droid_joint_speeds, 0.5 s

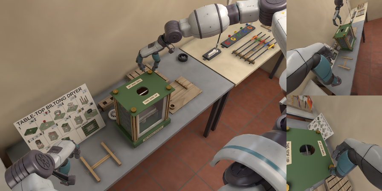R joints 111 40 -117 94 91 -35 12, 753 -104 329, -1 0 -100, 73 68 -1, 36, tips 22 29 153, 34 86 154, 9 86 155. L joints 55 105 -50 114 122 -54 -41, 458 519 439, 0 0 -100, -70 71 0, 77, tips 21 -9 154, 30 -106 155, 6 -107 154. Torso joints 563. Base. Camera 11 572 1241, 50 -43 -75, -65 -76 0

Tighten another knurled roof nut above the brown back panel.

[0.00, 0.02, -0.01, -0.01, 0.07, 0.00, -0.11, 0.70, 0.000, 0.000, 0.000, 0.000, 0.000, 0.000, 0.000, 0.000, 0.000, 0.00, 0.00, 0.01, 0.01, -0.01, 0.00, 0.01, 0.36, 0.000, 0.000, 0.000, 0.000, 0.000, 0.000, 0.000, 0.000, 0.000, 0.001, 0.000, 0.000, 0.000]
